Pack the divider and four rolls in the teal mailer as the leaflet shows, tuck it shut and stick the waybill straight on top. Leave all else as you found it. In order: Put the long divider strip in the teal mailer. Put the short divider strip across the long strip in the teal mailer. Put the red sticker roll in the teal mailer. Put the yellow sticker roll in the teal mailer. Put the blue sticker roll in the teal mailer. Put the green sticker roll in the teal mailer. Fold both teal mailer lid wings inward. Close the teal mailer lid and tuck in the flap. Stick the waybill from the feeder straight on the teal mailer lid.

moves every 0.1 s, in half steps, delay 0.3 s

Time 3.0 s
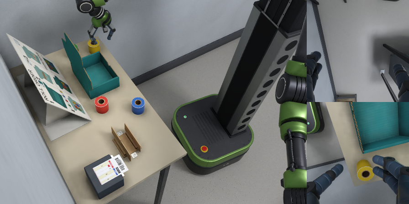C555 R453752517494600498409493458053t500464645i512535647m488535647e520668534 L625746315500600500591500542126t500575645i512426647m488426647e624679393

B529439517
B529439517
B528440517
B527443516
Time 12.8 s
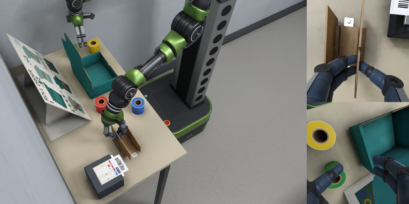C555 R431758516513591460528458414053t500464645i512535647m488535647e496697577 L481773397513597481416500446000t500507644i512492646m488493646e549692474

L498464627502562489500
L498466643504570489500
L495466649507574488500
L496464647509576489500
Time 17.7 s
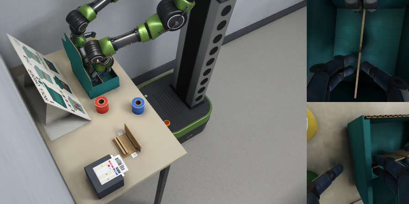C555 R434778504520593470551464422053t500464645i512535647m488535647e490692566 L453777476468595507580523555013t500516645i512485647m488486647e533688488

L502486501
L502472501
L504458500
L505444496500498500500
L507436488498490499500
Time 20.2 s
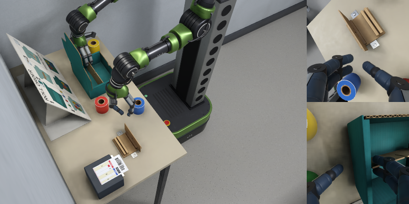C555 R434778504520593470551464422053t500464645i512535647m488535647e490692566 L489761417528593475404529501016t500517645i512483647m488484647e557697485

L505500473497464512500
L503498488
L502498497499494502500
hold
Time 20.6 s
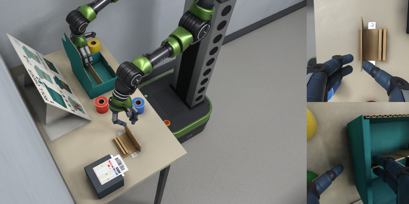C555 R434778504520593470551464422053t500464645i512535647m488535647e490692566 L492762406524596487414515450016t500517645i512483647m488484647e556696481

hold
hold
L502510504
L502522504
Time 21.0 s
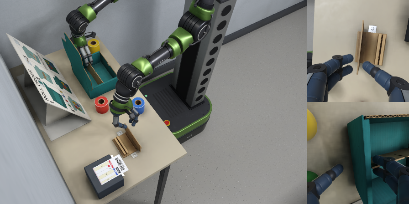C555 R434778504520593470551464422053t500464645i512535647m488535647e490692566 L492762404523597488418512444016t500517645i512483647m488484647e556696481

L502538504
L501548503497498501500
L502552504
L501550503t500497501i500504500m500504500
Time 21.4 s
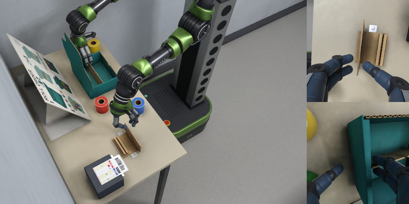C555 R434778504520593470551464422053t500464645i512535647m488535647e490692566 L493764404523597488418513444016t500517645i512483647m488484647e556696481

L501540503t500496501i500505500m500505500
L501530503t500496500i500505500m500505500
Lt500494500i500505500m500505500
Lt500494500i500505500m500505500
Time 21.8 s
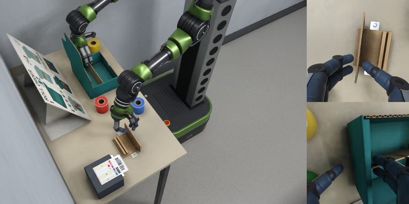C555 R434778504520593470551464422053t500464645i512535647m488535647e490692566 L493773404523597488419512443014t500516646i512485647m488485647e555695480

Lt500495500i500505500m500505500
Lt500495500i500505500m500506500
Lt500496498i500503499m500503499
L502500501t500490495i500507496m500507496
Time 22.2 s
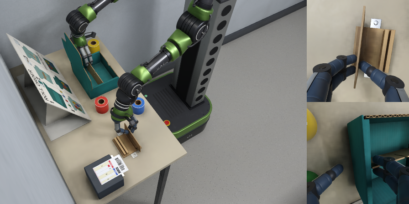C555 R434778504520593470551464422053t500464645i512535647m488535647e490692566 L492776404523597488419512443002t500510646i512491647m488491647e554695479

Lt500485492i500511494m500511494
L502498501t500485492i500512494m500512494
L502492501t500485492m500513494
L501486503
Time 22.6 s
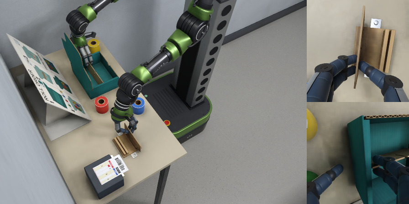C555 R434778504520593470551464422053t500464645i512535647m488535647e490692566 L492776405523597488419512443000t500508645i512492647m488492647e554695479

L501472503
L500460504500502500500
L491450515500510500500
L476444532499522497500
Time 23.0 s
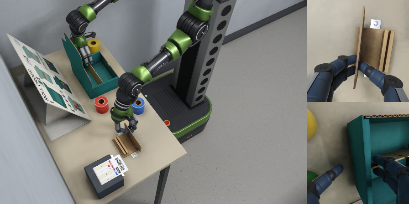C555 R434778504520593470551464422053t500464645i512535647m488535647e490692566 L492775404523597488419512443000t500507645i512492646m488493646e554695479

L455448564499538497500
L439456594499552497500
L432462620499562497500
L435464636501564498500
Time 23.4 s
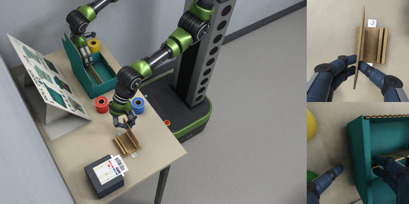C555 R435778504520593470551464422053t500464645i512535647m488535647e490692566 L490767407522596486415512449000t500507645i512492646m488493646e556696481

L443464645503564499500
L453466649504564500500
L461466647506562501500
L468470646506562501500
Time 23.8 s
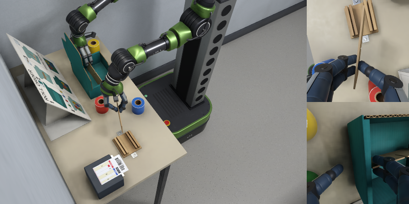C555 R434778504520593470551464422053t500464645i512535647m488535647e490692566 L479761425518596479403513479000t500507645i512492646m488493646e558698488

L469472649506566501500
L466476650504572500500
L459484650504580500500
L446492647502584501500
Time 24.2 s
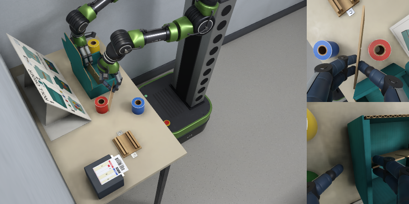C555 R434778504520593470551464422053t500464645i512535647m488535647e490692566 L472756449509597476402513514000t500507645i512492646m488493646e563699495

L436502637502586501500
L431512619501584503500
L439524589501566503500
L455532559501546503500
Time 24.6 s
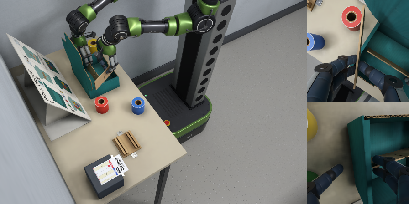C555 R434778504520593470551464422053t500464645i512535647m488535647e490692566 L465754472499597475417513554000t500507645i512492646m488493646e565700498

L473530533501526503500
L489524514
hold
L501508503
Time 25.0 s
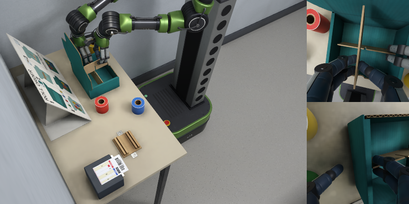C555 R434778504520593470551464422053t500464645i512535647m488535647e490692566 L455758486489597477441513579000t500507645i512492646m488493646e558698499

hold
hold
hold
L503500499502500501500
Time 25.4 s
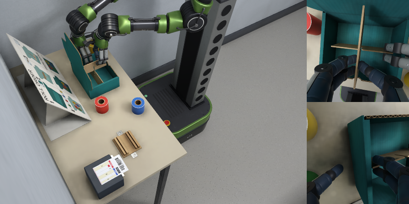C555 R434778504520593470551464422053t500464645i512535647m488535647e490692566 L454760487488597477443512582000t500507645i512492646m488493646e557698499

L504500500
L508502502503500502500
L507504504t500486494
L507510504502500504500
L505514503
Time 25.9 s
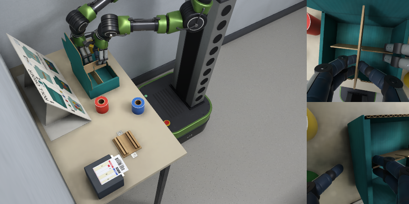C555 R434778504520593470551464422053t500464645i512535647m488535647e490692566 L454761487487597478443511582000t500507645i512492646m488493646e557698498

L503518502
L502520501
L502524501
L503528499
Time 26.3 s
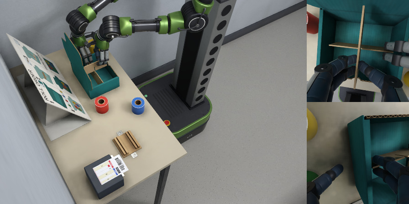C555 R434778504520593470551464422053t500464645i512535647m488535647e490692566 L455762488486597479443509582000t500507645i512492646m488493646e558698499

L501530498
L501534498
L498534499
L498536499
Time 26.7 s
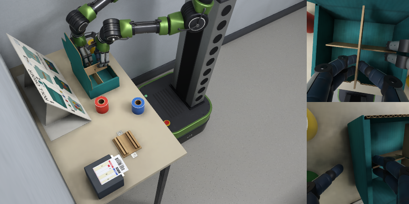C555 R434778504520593470551464422053t500464645i512535647m488535647e490692566 L455766488486597479443509582000t500507645i512492646m488493646e558698499

L500534500
L500532500
L500524500
L500518500t500489495i500509496m500510495
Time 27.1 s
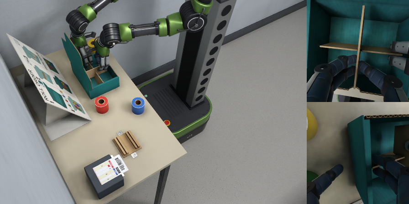C555 R434778504520593470551464422053t500464645i512535647m488535647e490692566 L454772487486597479443509582000t500507645i512492646m488493646e556698498

Lt500496499i500503499m500504499
Lt500501500i500499500m500499500
Lt500502500i500498500m500498500
L502500501t500503500i500497500m500497500
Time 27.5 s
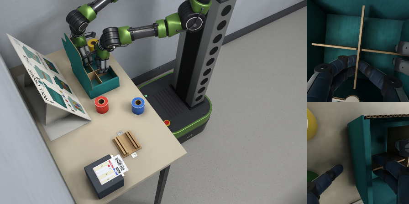C555 R434778504520593470551464422053t500464645i512535647m488535647e490692566 L454776487486597479443509582000t500507645i512492646m488493646e555698498

Lt500504500i500496500m500496500
Lt500508500i500493500m500493500
Li500495500
hold
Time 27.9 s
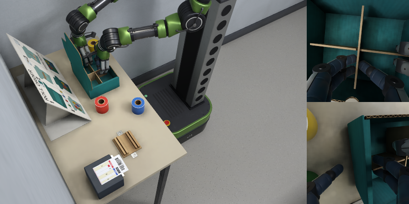C555 R434778504520593470551464422053t500464645i512535647m488535647e490692566 L454777487486597479443509582004t500510646i512489647m488490647e555698498

hold
hold
hold
L503492499
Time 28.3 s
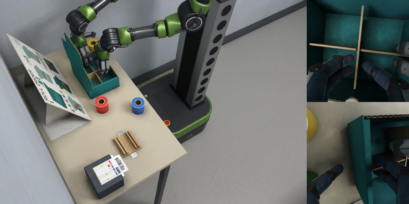C555 R434778504520593470551464422053t500464645i512535647m488535647e490692566 L454777487486597479443509582016t500517646i512484647m488484647e554698498

L503484499
R502494501 L503470499
R502486501 L503456499498504499500t500502500i500498500m500498500
R502472501 L507446492492518498500
R503456502499498502500t500504500i500496500m500496500 L512442484482538499500i500498500
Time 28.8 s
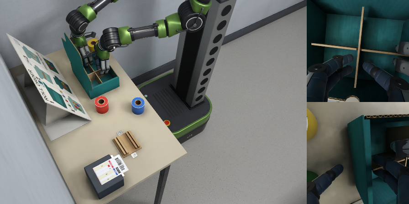C555 R434778504520593470551464422053t500464645i512535647m488535647e490692566 L454776487486597479443509582017t500518646i512484647m488483647e555698498

R507444511501492505500t500512500i500488500m500488500 L519452469472568497500
R515438525504482512500t500512500i500488500m500488500 L522462460463594496500
R528442554509466524500t500512500i500488500m500488500 L519472453456612495500
R543454584513452536500t500508498i500493498m500493498 L512478453457622493500
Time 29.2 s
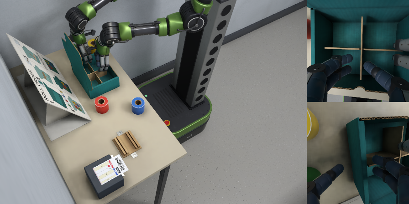C555 R434774504519593470551464422052t500465645i512534647m488534647e491693567 L455769486484596477450513586020t500519646i512482647m488482647e557698498

R554470607514442546500t500502500i500497500m500497500 L504482454459624491500
R558482617515440549500t500507498i500494498m500494498 L498484457463626487500
R552490604512450542500t500516494i500487496m500487496 L495486462469624486500
R539496579508462533500t500503500i500498500m500498500 L494488464473622484500
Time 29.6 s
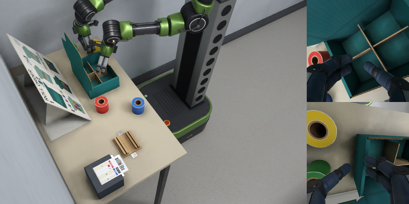C555 R438765513511597477569476432023t500480645i512520646m488520646e500697576 L457763477468589469511536592021t500520646i512482647m488481647e558698497

R522498548t500495503i500503502m500503502 L494492464478622482500
R512500523 L495494462482622480500
L497494463486620480500
Rt500498500 L501494463488618481500
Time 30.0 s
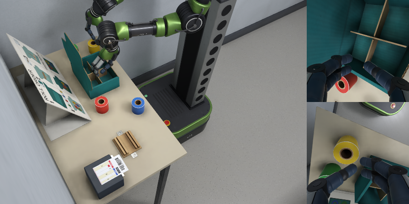C555 R446763529494599484588497452008t500488643i512513645m488513645e518701594 L456761471456587480568548556021t500520646i512482647m488481647e553697495

R503500502500498500500i500501500m500501500 L507494465490616485500
L513496466492616486500
L517500464490616489500
L519504460489618491500
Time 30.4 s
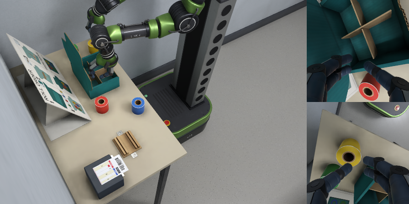C555 R446763530493598484589499455020t500481646i512518647m488518647e521700598 L455760466457590499590543505021t500520646i512482647m488481647e545694492

L521508457486622496500
L526512453482626499500
L528514449476630504500
L527514447469632509500
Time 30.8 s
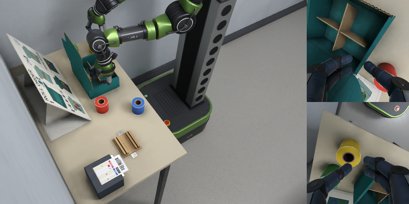C555 R446763531493598484589499455021t500481645i512518647m488518647e521700598 L457761460471593521572536441021t500520646i512482647m488481647e542692489

L523510446460630516500
L519506449454622519500
L514500457455598520500
L510496468464572518500
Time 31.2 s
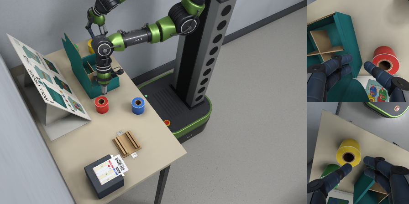C555 R446763531493598484589499455021t500481645i512518647m488518647e521700598 L461763452486596525513527404021t500520646i512482647m488481647e545694488

L504494481477542514500
hold
L501498498495508504500
hold
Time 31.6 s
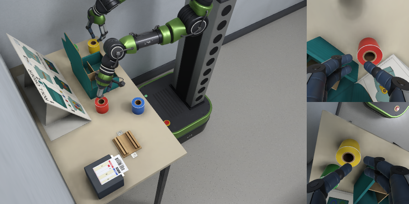C555 R446763531493598484589499455021t500481645i512518647m488518647e521700598 L464764445486599510460504408021t500520646i512482647m488481647e555697491

R502498501 L502498501
hold
R502500501 L502500501
R502508501 L502508501
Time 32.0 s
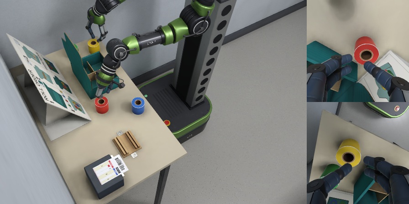C555 R446763531493598484589499455021t500481645i512518647m488518647e521700598 L463763444484598508455500411021t500520646i512482647m488481647e558698492

R502520501 L501520503
R500536500501502503500 L498534503
R498546499 L498546503
R500548500 L498548503
R500544500t500504500i500496500m500496500 L499544502t500495500i500505500m500505500
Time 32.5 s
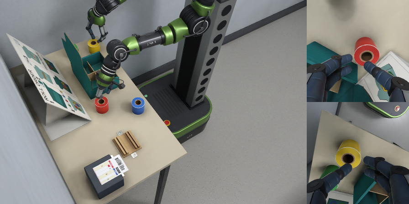C555 R446765531493598484589499455021t500481645i512518647m488518647e521700598 L463765444484598508455500411021t500520646i512482647m488481647e558698492

R502534501t500505500i500495500m500495500 L502534501t500494500m500506500
R502524501i500495500m500495500 L502524501i500505500
Rt500499500i500495500m500495500 Lt500494500m500506500
R502506501t500499500i500495500m500499500 L502506501t500496498i500503498m500504498
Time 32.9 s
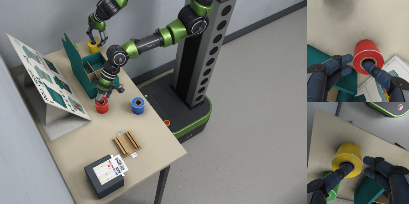C555 R446773530492598485589500454018t500482645i512517647m488517647e520701597 L463773444484598508455500411017t500517646i512484647m488483647e556697491

Rt500505499i500497499m500497499 Lt500490496i500508497m500508497
Rt500512496i500495497m500494497 Lt500485492i500513495m500512494
Rt500517492i500491495m500489495 Lt500484492i500513495m500513494
Rt500517492i500489495m500488495 Lm500513495
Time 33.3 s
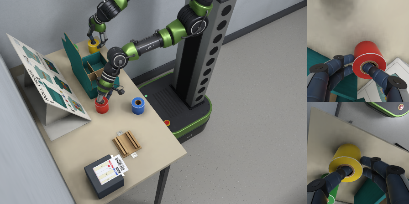C555 R446775530492598484589500454014t500483646i512512647m488514647e520701597 L463775444484598508455500411012t500515646i512486647m488486647e555697491

Rt500515493i500488495
Rt500514494 L503494502
L503486502
L505466503501494498500
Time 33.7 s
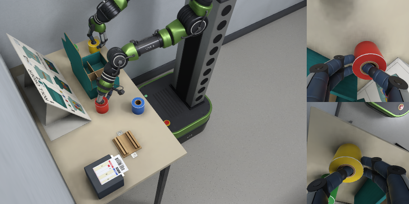C555 R446775530492598484589500454010t500486644i512513646m488514646e519701596 L463775444484598508455500411010t500513645i512486646m488487646e555697491

L509442505502484497500
L511420516504464493500
L511408532505446491500
L495404558506430494500
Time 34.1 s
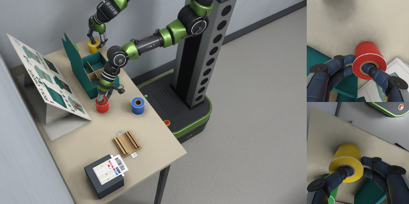C555 R446775530492598484589500454010t500486644i512513646m488513646e519701597 L463774444485598508455500410010t500513645i512486646m488487647e556697491

L476408583505420499500
L451428601507422504500
L435450608508430507500
L423476601508440507500
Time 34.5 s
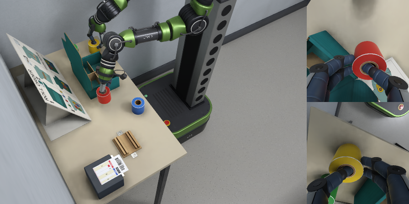C555 R446775530492598484589500454010t500486644i512513646m488513646e519701597 L464759450486599507484504401010t500513645i512486646m488487647e556698493

L420496587507446504500
L434506559508456502500
L454510533506468501500
L476506513504482500500
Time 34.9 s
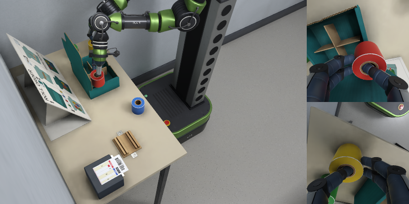C555 R446775530492598484589500454010t500486644i512513646m488513646e519701596 L453752466480598504522508403010t500513645i512486646m488487647e548695496

hold
hold
hold
hold
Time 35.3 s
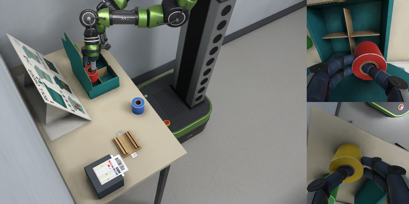C555 R446775530492598484589500454010t500486644i512513646m488513646e519701597 L446753471479598503538511408010t500513645i512486646m488487647e537691497

L503506499
L503516499503500499500
L504538498504500500500
L502556497
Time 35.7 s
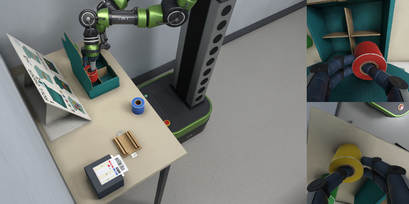C555 R446775530492598484589500454010t500486644i512513646m488513646e520701597 L445753472479598504539512409010t500513645i512486646m488487647e536691497

L504568498
L503570499
L504564500
L503554502t500486494i500513495m500514494
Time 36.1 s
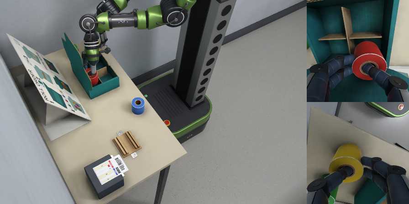C555 R446775530492598484589500454010t500486644i512513646m488513646e519701597 L445758471479598505539513409010t500513645i512486646m488487647e535690496

L502538501
L502526501t500489496i500510497m500510496
L503514499t500496499i500503499m500503499
Lt500501500i500499500m500499500
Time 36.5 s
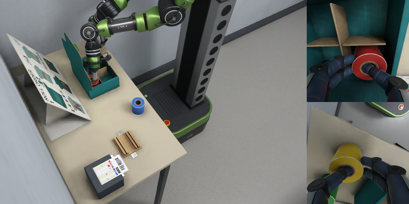C555 R446775530492598484589500454010t500486644i512513646m488513646e520701597 L446770471479598506539513409010t500513645i512486646m488487646e533689496

Lt500502500i500498500m500498500
Lt500503500i500497500m500497500
hold
hold
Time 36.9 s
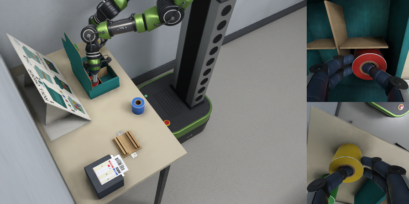C555 R446775530492598484589500454010t500486644i512513646m488513646e520701597 L445773471479598506539514409012t500515645i512485647m488486647e532688495

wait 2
Lt500501500
Lt500501500
Lt500501499
hold
